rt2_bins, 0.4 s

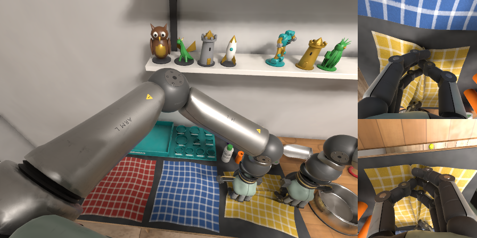R 468 -294 18, -1 0 -100, -98 -21 1, 0, tips 0 -9 139, 23 -1 140, 0 1 146, -23 -15 139. L 426 -117 19, -1 -1 -100, 98 20 -1, 0, tips 0 10 144, 23 14 138, 0 -5 148, -23 7 143. Base. Camera 134 23 650, 69 22 -69, 31 -95 0

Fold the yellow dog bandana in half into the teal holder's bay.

0 128 128 133 128 128 128 255 128 128 128 128 127 128 128 128 128 128 128 128 128 128 133 128 128 128 255 128 128 128 128 128 128 128 128 128 128 128 128 128 128 128
